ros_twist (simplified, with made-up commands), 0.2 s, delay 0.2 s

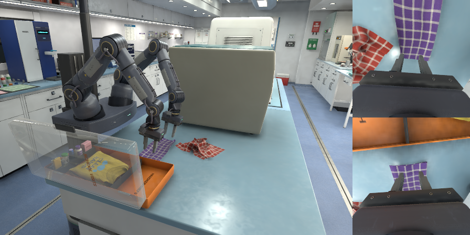R 451 -172 57, -18 6 -98, -98 0 18, 40. L 466 31 57, -17 -7 -98, -98 2 17, 40. Base. Camera 932 -1031 579, -35 87 -34, 93 38 2

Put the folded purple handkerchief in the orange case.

right_twist: {linear: {x: -0.014, y: 0.008, z: 0.072}, angular: {x: -0.01, y: -0.17, z: 0.00}}
right_gripper: {position: 0.040}
left_twist: {linear: {x: -0.016, y: 0.007, z: 0.072}, angular: {x: -0.01, y: -0.17, z: 0.02}}
left_gripper: {position: 0.040}
cmd_vel: {linear: {x: 0.000, y: 0.000}, angular: {z: 0.00}}
